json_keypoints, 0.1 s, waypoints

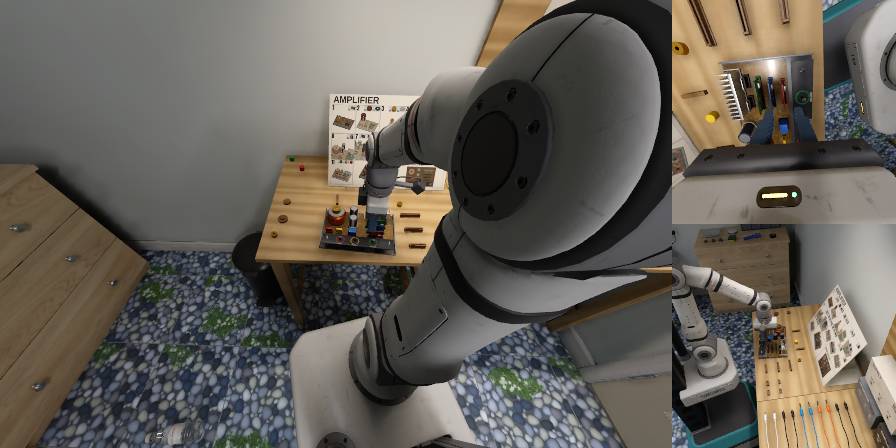R 363 -62 78, 0 0 -100, -93 36 0, 30. Base. Head -14 50. Camera -3 132 552, 62 -15 -77, -24 -97 0
{"arm": {"points": [363.9, -61.8, 198.4, 386.7, -70.7, 78.4, 340.2, -53.0, 78.5]}, "base": [0.0, 0.0, 0.000], "head": [-0.243, 0.874]}

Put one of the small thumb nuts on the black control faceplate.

{"arm": {"points": [411.3, -124.1, 201.2, 434.0, -133.1, 81.1, 387.4, -115.3, 81.3]}, "base": [0.5, 0.0, 0.000], "head": [-0.235, 0.874]}
